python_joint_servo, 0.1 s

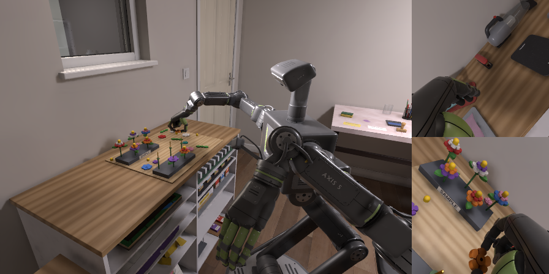R joints 108 80 -98 111 67 -75 54, 472 -416 131, 0 0 -100, 94 -35 0, 16, tips 17 26 106, 18 68 107, 7 45 63, -10 43 56, -22 42 51. L joints 83 93 -45 124 76 -107 62, 335 454 236, 0 0 -100, -77 -64 0, 96, tips 15 12 123, 21 -106 124, 4 -106 125, -13 -107 122, -28 -104 102. Torso joints 363. Base. Camera 449 826 637, -10 -91 -40, -99 10 1
right.servo_j([1.887, 1.397, -1.705, 1.944, 1.170, -1.315, 0.939])
right.gripper.move(0.016)
right.move_thumb(0.017, 0.026, 0.106)
right.move_index(0.018, 0.068, 0.107)
right.move_middle(0.007, 0.045, 0.063)
right.move_ring(-0.010, 0.043, 0.056)
right.move_little(-0.022, 0.042, 0.051)
left.servo_j([1.450, 1.626, -0.782, 2.169, 1.328, -1.872, 1.076])
left.gripper.move(0.096)
left.move_thumb(0.015, 0.012, 0.123)
left.move_index(0.021, -0.106, 0.124)
left.move_middle(0.004, -0.106, 0.125)
left.move_ring(-0.013, -0.107, 0.122)
left.move_little(-0.028, -0.104, 0.102)
torso.move(0.363)
base.move(0.000, 0.000, 0.000)

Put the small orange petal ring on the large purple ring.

right.servo_j([1.949, 1.235, -1.731, 1.993, 1.144, -1.499, 1.258])
right.gripper.move(0.000)
right.move_thumb(0.018, 0.030, 0.105)
right.move_index(0.018, 0.062, 0.105)
right.move_ring(-0.010, 0.044, 0.056)
right.move_little(-0.021, 0.041, 0.051)
